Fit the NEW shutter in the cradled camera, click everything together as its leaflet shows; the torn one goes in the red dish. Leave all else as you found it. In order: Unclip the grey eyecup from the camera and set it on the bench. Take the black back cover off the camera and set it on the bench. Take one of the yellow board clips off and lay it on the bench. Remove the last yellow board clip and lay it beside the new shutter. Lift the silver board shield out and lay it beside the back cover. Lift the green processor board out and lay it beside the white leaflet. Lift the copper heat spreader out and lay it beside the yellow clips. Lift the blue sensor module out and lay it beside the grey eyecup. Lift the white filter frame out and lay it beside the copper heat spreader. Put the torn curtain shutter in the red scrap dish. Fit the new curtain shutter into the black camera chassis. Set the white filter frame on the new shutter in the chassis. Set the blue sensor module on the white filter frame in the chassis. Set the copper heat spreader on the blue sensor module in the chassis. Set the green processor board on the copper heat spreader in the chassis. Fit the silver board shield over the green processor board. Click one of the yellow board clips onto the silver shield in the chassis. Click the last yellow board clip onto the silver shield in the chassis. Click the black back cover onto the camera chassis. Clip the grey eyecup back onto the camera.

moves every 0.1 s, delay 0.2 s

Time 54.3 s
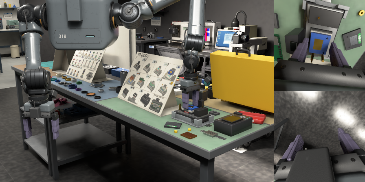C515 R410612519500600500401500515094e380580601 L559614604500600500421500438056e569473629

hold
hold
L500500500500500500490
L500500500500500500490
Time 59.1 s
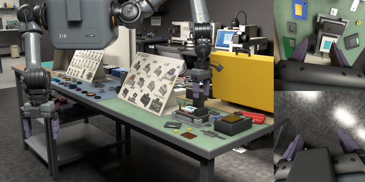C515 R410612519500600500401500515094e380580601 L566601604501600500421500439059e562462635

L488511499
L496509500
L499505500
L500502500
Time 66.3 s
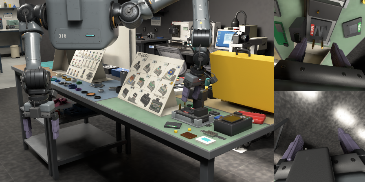C515 R410612519500600500401500515094e380580601 L557604605482596523421500438063e568472626

L500500500
hold
L500501500
L500507500
L500513499
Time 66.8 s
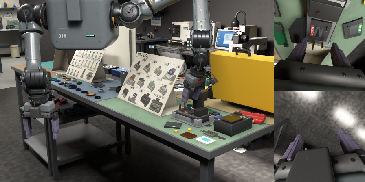C515 R410612519500600500401500515094e380580601 L557605604482596523421500439063e568473626

L500517499
L500517500
L501514501
L501511501
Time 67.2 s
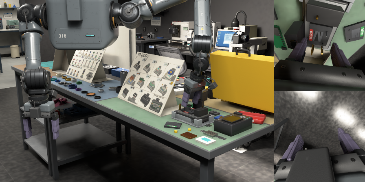C515 R410612519500600500401500515094e380580601 L557612604482595524421500439063e571478623

L501510501
L500509500500500500460
L500506500500500500460
L500503500500500500460
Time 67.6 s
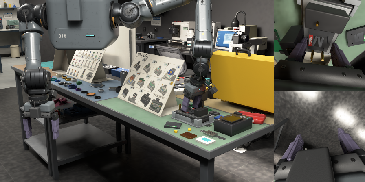C515 R410612519500600500401500515094e380580601 L558616605482596523421500439063e572482621

L500501500500500500460
L499501500500500500490
L499501500500500500490
L499501500500500500490
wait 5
L500494500
L500486500
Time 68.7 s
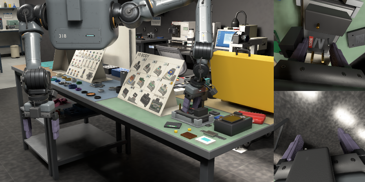C515 R410612519500600500401500515094e380580601 L558617605482596524421500439057e572482621

L500478499
L500473500500501500500
L505472500500503501500e491479512
L513473500500507501500
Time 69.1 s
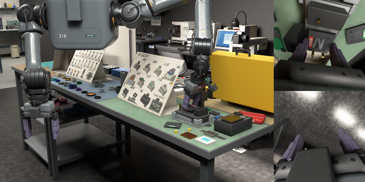C515 R410612519500600500401500515094e380580601 L558610605482596523421501439057e569475624

L528479499500515500500
L543485499500523500500
L552493499500528500500
L556499500500530500500
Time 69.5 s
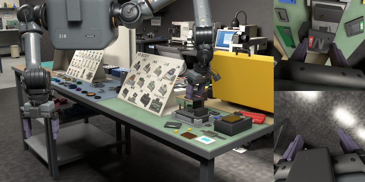C515 R410612519500600500401500515094e380580601 L570599604487596527409500458057e566468625

L556504499500530499500
L555507498500530499500
L555511498500530499500
L554514499500530500500
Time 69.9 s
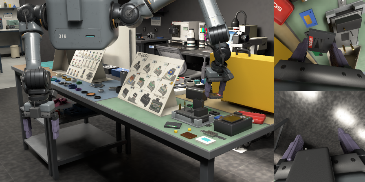C515 R410612519500600500401500515094e380580601 L591599603499596529400500496057e567471617

L553517498500529500500
L552521497500528499500
L545524497500524499500
L536526498499520499500
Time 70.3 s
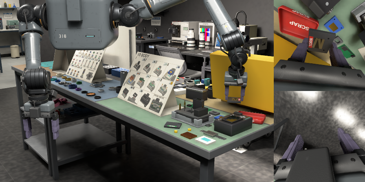C515 R410612519500600500401500515094e380580601 L617607601512596527410499544057e570481611

L523523499499513499500
L511518500500506499500
L504511499
L501506500500501500500
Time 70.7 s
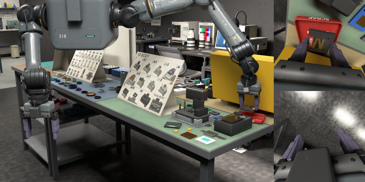C515 R410612519500600500401500515094e380580601 L628616601518596524421500561057e573492609

hold
hold
hold
L500506500
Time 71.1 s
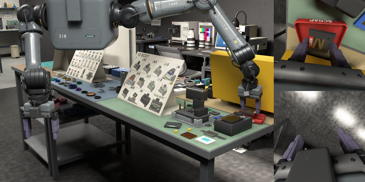C515 R410612519500600500401500515094e380580601 L629618601518595523422500563057e573493609

L501513500
L500516501
L500515500
L500512500
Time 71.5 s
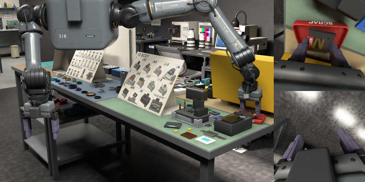C515 R410612519500600500401500515094e380580601 L629622601518596523422499563057e574497609

L500507500500500500511
L501503499
L501501499
hold
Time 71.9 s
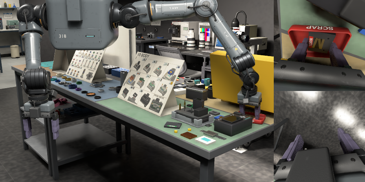C515 R410612519500600500401500515094e380580601 L629626601518596523422500563060e574501609

hold
hold
L500493500
L499485500
L496479499499502500500
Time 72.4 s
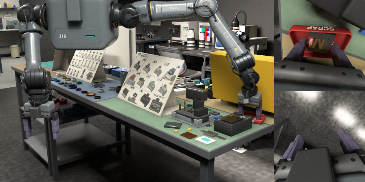C515 R410612519500600500401500515094e380580601 L629626601518596523422499563068e574500609

L489477497499504500500
L475475494498509501500e493463503
L461475492497514503500e489456506
L454476490497517504500e487457505
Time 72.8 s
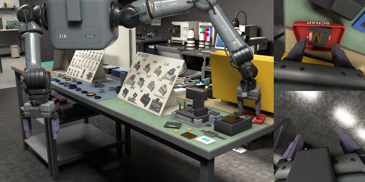C515 R410612519500600500401500515094e380580601 L625617600519596521425500566068e572487609

L451478489498519504500
L449481489498519504500
L448483489497519505503
L448484488497519505500
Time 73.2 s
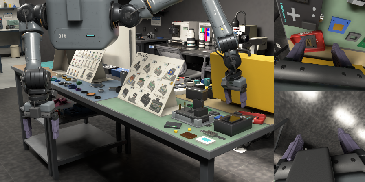C515 R410612519500600500401500515094e380580601 L602605596519598511448500586068e565469611

L448486488498520505500
L446489488499520505500
L445492489499520505500
L445495490499520506500
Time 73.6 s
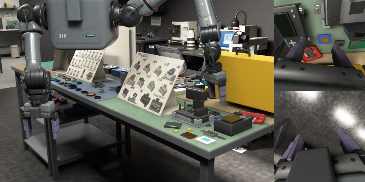C515 R410612519500600500401500515094e380580601 L578599591514599503476500597071e559459612

L446499489500520506500
L446506489500520505500
L447513490500519505500
L452523492501517505500
